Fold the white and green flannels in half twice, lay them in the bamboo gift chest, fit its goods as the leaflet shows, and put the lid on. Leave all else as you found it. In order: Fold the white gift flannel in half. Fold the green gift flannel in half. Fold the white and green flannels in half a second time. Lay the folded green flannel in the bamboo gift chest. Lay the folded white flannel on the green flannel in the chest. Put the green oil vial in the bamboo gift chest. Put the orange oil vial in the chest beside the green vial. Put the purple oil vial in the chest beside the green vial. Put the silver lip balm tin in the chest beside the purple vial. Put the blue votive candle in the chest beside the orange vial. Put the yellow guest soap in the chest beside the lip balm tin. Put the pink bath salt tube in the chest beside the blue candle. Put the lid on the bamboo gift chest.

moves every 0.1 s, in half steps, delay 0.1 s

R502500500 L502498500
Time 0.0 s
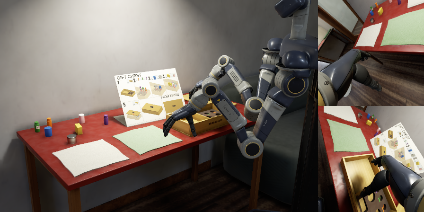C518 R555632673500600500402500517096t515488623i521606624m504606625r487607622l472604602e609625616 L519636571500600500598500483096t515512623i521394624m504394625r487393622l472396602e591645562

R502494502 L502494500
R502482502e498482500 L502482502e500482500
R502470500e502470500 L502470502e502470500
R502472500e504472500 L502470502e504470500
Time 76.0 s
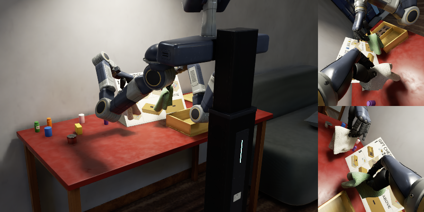C518 R502620691481597512407478530006t511525623i520545624m507547625r487548622l472588610e551640642 L458620666513599509420516442005t516470625i521449626m503451626r487453622l472412610e442617589

hold
R508504483500484498500
R517512466498470498500
R520514460498464498500
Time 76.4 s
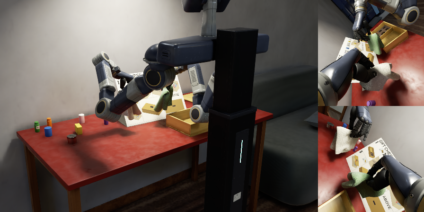C518 R503621689480598510405479522006t511525624i520545624m507547625r487548622l472588610e552641642 L458620666513599509420516442005t516470625i521449626m503451626r487453622l472412610e442617589

R518514460498464498500
R516514460498464496500i498485492
R516514462498464496500e517504508
R516514462500464498500e540510520
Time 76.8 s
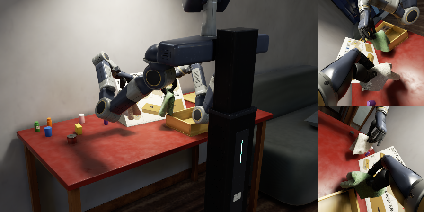C518 R506624680480598504402481495006t513525624i521545624m507547625r487548622l472588610e555642643 L458620666513599509420516442005t516470625i521449626m503451626r487453622l472412610e442617589

R518514462498464498500e555510529
R518514460498464496500e555506531
R518514460498464496500t505530489e551504527
R516514460496464498500e546502524
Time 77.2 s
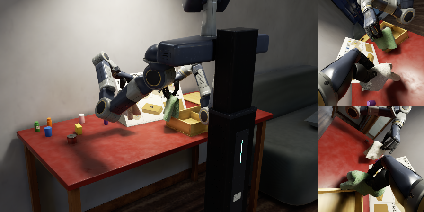C518 R510627672482598499406482472006t513525624i521545624m507547625r487548622l472588610e565644647 L458620666513599509420516442005t516470625i521449626m503451626r487453622l472412610e442617589

R516514460496464498500e542500522
R517516464498464496500e538496522
R519520468498464498500e534496517
R524534480496472502500e533504491
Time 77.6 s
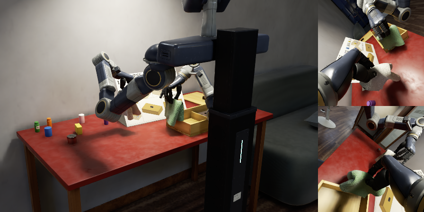C518 R513631664486599492417484447006t514525624i521545624m507547625r487548622l472588610e574644652 L458620666513599509420516442005t516470625i521449626m503451626r487453622l472412610e442617589

R532548495494482505500e535510466
R540556514494492505500e536510460
R547558530496498504500e539506468
R552554539e540502482
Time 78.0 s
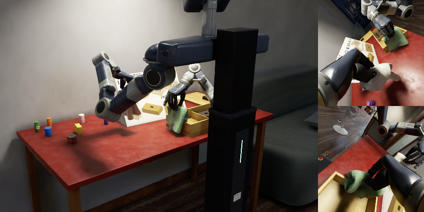C518 R521643663484598486426479436006t515526624i521545624m507547625r487548622l472588610e585646644 L458620666513599509420516442005t516470625i521449626m503451626r487453622l472412610e443617589

R554548543e540498494
R552542539e536496501
R550540535e532494503
R545538534e529494505
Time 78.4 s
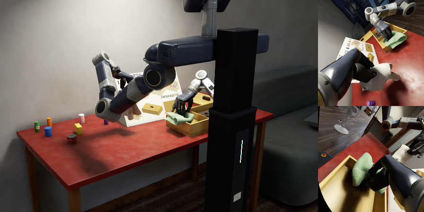C518 R532653672483597486426478436006t515526624i521545624m507547625r487548622l472588610e593645642 L458620666513599509420516442005t516470625i521449626m503451626r487453622l472412610e442617589

R543536532e525494506
R539530528e521494508
R535526527502500498500e523492512
R532522523e529490513
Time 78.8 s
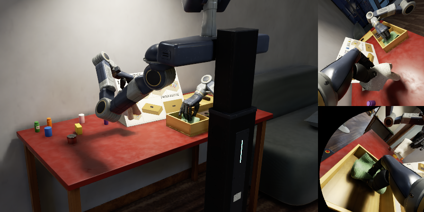C518 R541661679483598486426478436006t515526624i521546624m507547625r487548622l472588610e598644643 L458620666513599509420516442005t516470625i521449626m503451626r487453622l472412610e442617589

R528518519502500498500e529488513
R517510510e519492510
R506504503502500498500
hold
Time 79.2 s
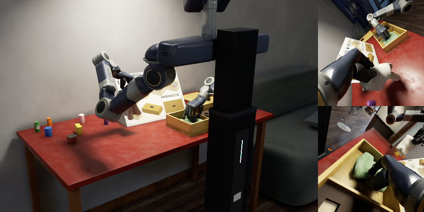C518 R546664683484598486426479436006t515525624i521546624m507547625r487548622l472588610e602642645 L458620666513599509420516442005t516470625i521449626m503451626r487453622l472412610e442617589

hold
hold
hold
hold
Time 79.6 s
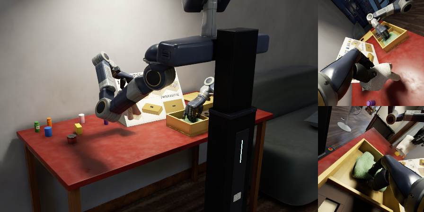C518 R546664683484598487426479436006t515525624i521546624m507547625r487548622l472588610e602642645 L458620666513599509420516442005t516470625i521449626m503451626r487453622l472412610e442617589

hold
hold
hold
Rt503529490i498485492
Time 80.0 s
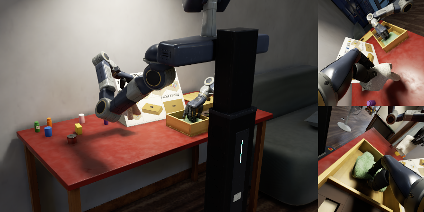C518 R546664683484598487426479436006t515525624i521546624m507547625r487548622l472588610e602642645 L458620666513599509420516442005t516470625i521449626m503451626r487453622l472412610e442617589

R504500502t502519495i499498498m498501499r500504500e509494505
R504498502t500497500i501523503m498522502r497527503l500502499e515492509
R502498500t500482501i501540502m499535501r499538500e515494509 L508498501
R500492498t500478501i500537500m499532501r500533499l501501500e513494509 L531498507
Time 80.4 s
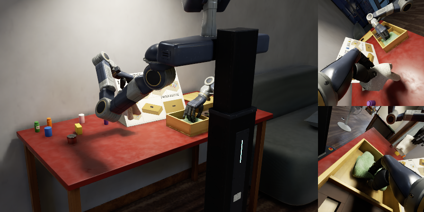C518 R546664683485598487426480436028t515523624i521566627m505566627r486570625l472587610e604641646 L459620667513599509420516442005t516470625i521449626m503451626r487453622l472412610e443617589

R500484498t500482500i499525497m499522497r501514498l501503499e513492511 L560498514
R500478498t500493499i499508498m499511498r501506498l500503499e520486516 L583500522
R502468498t500499500i500501500m500504499e528480523 L593500527
R500452498e537472533 L597498527
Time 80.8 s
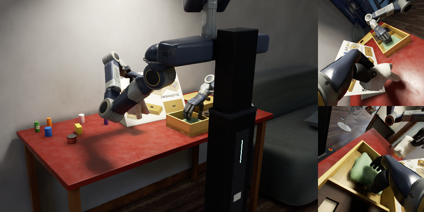C518 R546660683485598487426480436068t515506624i521589625m504588624r487586622l473590609e607640648 L472620671513599509420516442005t516470625i521449626m503451626r487453622l472412610e445619592

R500438500i500498501m500499501e547462546 L599500527
R503430514i500499500e554442563 L599500527
R507434533e555424575 L597498527
R514460561e545418574 L595498527
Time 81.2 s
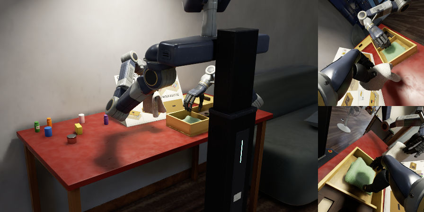C518 R547645687485598487426481436066t515506625i521587625m504588626r487588621l472590609e621626662 L497620678513599509420515442005t516470625i521449626m503451626r487453622l472412610e452619602

R520490584e518436563 L597500527
R523502594e495456555 L597498527
R523504592e483464552 L595498525
R523502592e479462552 L595498525
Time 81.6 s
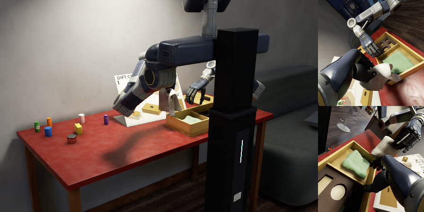C518 R552644707485598486426479436066t515506625i521587625m504587626r487588621l472590609e622614675 L519620685513599508420515442005t516470625i521449626m503451626r487453622l472412610e460617612

R523502590e473460553 L595498525
R522502584e469460551 L597498525
R521502576e466460547 L597502525
R516502563 L593512525
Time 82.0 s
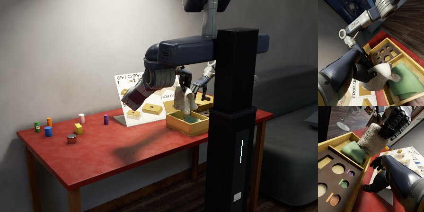C518 R557645727484598486426479436066t515506625i521587625m504587626r487588621l472590609e615605686 L540621691512599508420515442005t516470625i521449626m503451626r487453622l472412610e470612621

R510500545 L589526524
R506500522 L582544520502502500500
R502498504 L574560519
L557572513504500498500
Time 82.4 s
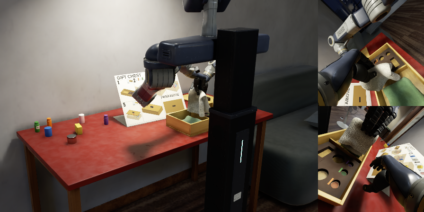C518 R559645734485598487426480436066t515506625i521587625m504587626r487588621l472590609e611602690 L557628696512599508419515443005t516470625i521449626m503451626r487453622l472412610e479611626

L536578503504500496500
L500576484505500493500
L469568469507500491500
L448548457e458552440
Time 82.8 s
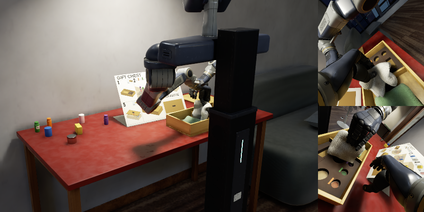C518 R559645734485598487426480436066t515506625i521587625m504587626r487588621l472590609e611602690 L562645696516598511420519444005t516470625i521449626m503451626r487453622l472412610e484618622

L441532451502500498500e458540444
L443524453e465536445
L445520455
L450516457
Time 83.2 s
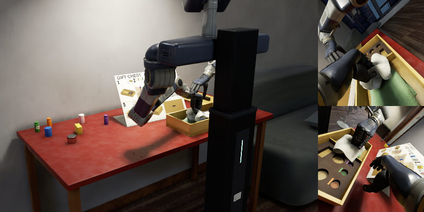C518 R558645734485598487426480436066t515506625i521587625m504587626r487588621l472590609e611602690 L549653685518598513420522444005t516470625i521449626m503451626r487453622l472412610e474631605

L452514460
L459516466
L465520469498500502500
L469520473496500502500
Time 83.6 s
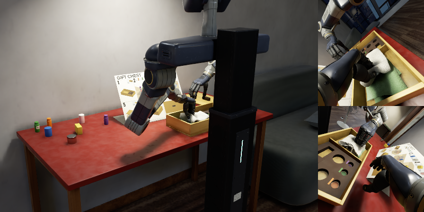C518 R558645734485598487426480436066t515506625i521587625m504587626r487588621l472590609e611602690 L539656677518598513420522444005t516470625i521449626m503451626r487453622l472412610e472636595

L474518478496500502500
L483512486498500502500
Lt503465485
hold
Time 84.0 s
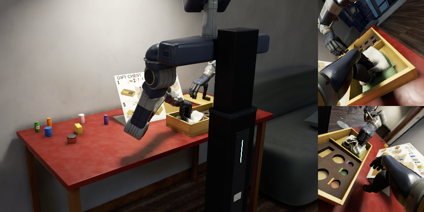C518 R559645734485598487426480436066t515506625i521587625m504587626r487588621l472590609e611602690 L536659675517598512420520444005t516470625i521449626m503451626r487453622l472412610e472638590

hold
hold
hold
R498498496
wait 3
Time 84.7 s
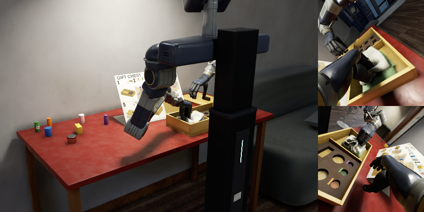C518 R558645733485598487426480436066t515506625i521587625m504587626r487588621l472590609e611602690 L536659675517598511420520444005t516470625i521449626m503451626r487453622l472412610e472638591

L500498498t502470488i498517492m502507496r500497501
Lt500490497i500494501m500488501r498484502
L498496496t499514500i500472501m500473501r497467501l500498499
L500494496t499523500i499468501m501464501r499468500
L500492498t499528499i498468497m502474498r501478499l501499500
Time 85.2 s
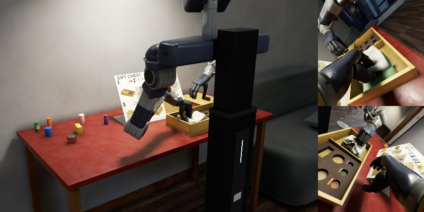C518 R558645733485598487426480436066t515506625i521587625m504587626r487588621l472590609e611602690 L535658675517598511420520443025t516474624i522434627m503434627r485431624l472412610e472638591

L500486498t500515499i498478495m501487498r502493499l501500500
L502476498i499492497m500495498r502493499l500497499
L500468498t500500501i500501500r501495499
L500452498
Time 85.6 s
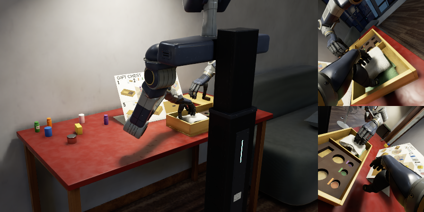C518 R558645734485598487426480436066t515506625i521587625m504587626r487588621l472590609e611602690 L536655675516598511420520443069t515495624i520408624m504413625r488415622l472411609e471637592

R495500494 L494440499500498500500t500499500
R477498474500506500500 L463452496500492502500
R457496452500512500500 L429470491498484502500i501501501e476498480
R441494435500518502500 L410486487498478500500e478506464
